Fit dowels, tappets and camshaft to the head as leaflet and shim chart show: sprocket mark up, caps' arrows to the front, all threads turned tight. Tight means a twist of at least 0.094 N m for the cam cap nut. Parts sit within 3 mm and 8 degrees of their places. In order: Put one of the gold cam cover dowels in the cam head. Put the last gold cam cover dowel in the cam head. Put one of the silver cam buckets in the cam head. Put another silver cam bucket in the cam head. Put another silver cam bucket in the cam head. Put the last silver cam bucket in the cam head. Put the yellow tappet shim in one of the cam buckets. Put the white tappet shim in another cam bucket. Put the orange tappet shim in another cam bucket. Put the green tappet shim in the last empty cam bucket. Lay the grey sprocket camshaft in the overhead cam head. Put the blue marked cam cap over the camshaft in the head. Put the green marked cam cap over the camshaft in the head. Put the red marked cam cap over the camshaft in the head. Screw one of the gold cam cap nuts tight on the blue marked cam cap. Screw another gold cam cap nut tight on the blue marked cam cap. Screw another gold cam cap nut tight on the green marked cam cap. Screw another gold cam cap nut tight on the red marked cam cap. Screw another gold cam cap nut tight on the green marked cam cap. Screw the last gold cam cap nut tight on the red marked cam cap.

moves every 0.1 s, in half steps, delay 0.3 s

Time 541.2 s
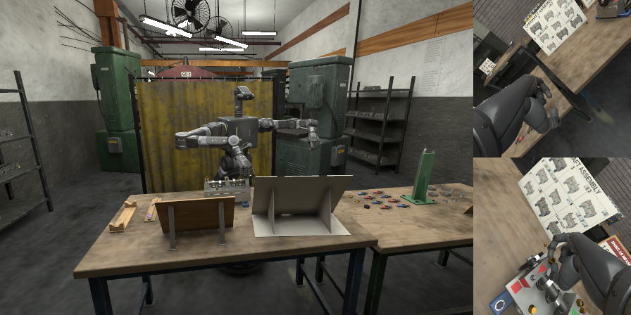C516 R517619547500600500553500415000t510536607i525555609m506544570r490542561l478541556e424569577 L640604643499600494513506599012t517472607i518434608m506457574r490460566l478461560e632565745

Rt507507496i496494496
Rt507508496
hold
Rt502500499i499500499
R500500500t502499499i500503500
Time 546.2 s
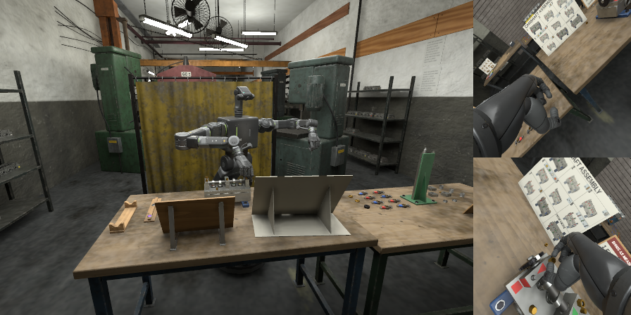C516 R517620548500600500553500415007t518532605i519562609m506544570r490542561l478541556e424569577 L640604643499600494513506599012t517472607i518434608m506457574r490460566l478461560e632565745

Rt501506499i499493498
Rt506508498i496491497
Rt506508498i495492497
Rt506506498
Rt507505498i496495497
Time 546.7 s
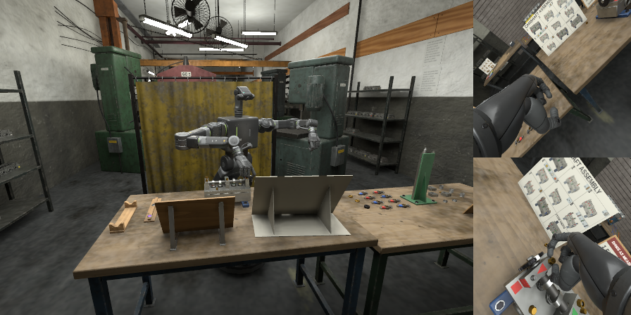C516 R517620547500600500553500415000t508537605i527555608m506544570r490542561l478541556e424569577 L640604643499600494513506599012t517472607i518434608m506457574r490460566l478461560e632565745

Rt508505497i496495496
Ri496495496
Rt507507496i495494496
Rt507507496i496494496
Rt507508496i497493496
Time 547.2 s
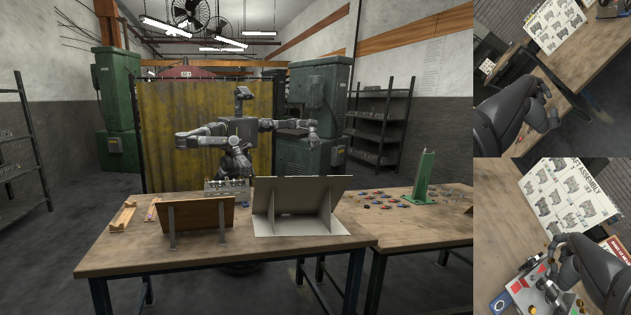C516 R517620547500600500553500415000t512535607i525556609m506544570r490542561l478541556e424569577 L640604643499600494513506599012t517472607i518434608m506457574r490460566l478461560e632565745

Ri499493496
hold
Rt502499499i500503500
Rt502498499i499505500
Rt500498499i500505500
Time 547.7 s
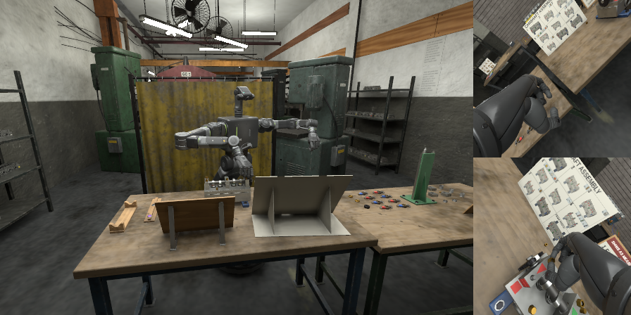C516 R517620547500600500553500415002t518534607i518557609m506544570r490542561l478541556e424569577 L640604643499600494513506599012t517472607i518434608m506457574r490460566l478461560e632565745

R500500500t495499500i503502500
Rt490501500i508499500
Rt489502500i510496500
Rt492503500i506495500
R498498499t498505499i501494498
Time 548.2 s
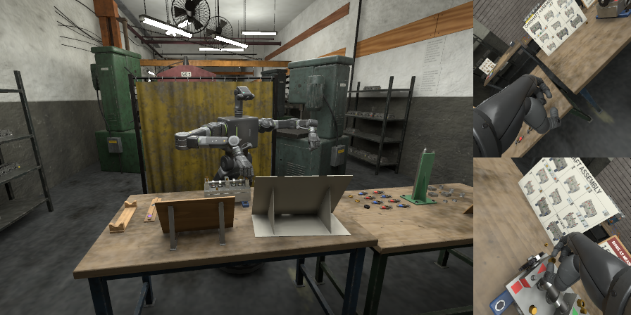C516 R517620548500600500553500415007t516532606i520562609m506544570r490542561l478541556e425569577 L640604643499600494513506599012t517472607i518434608m506457574r490460566l478461560e632565745

Rt504508498i496492497
Rt507509498i495491497
Rt507506499i496494498
Rt507505498
Ri496495496
